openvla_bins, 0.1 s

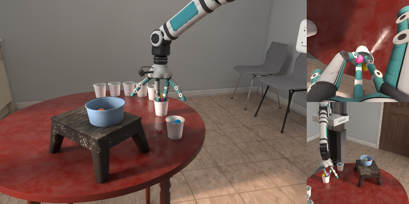R 28 -18 1022, -1 96 27, 29 -25 92, 26, tips 0 -10 146, 112 -36 129, 14 21 155, -14 24 156, -111 -36 130. Camera 427, -1 -94 -35

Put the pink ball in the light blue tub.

128 128 128 128 128 128 39 128 128 128 128 128 128 128 128 128 129 128 128 128 128 128
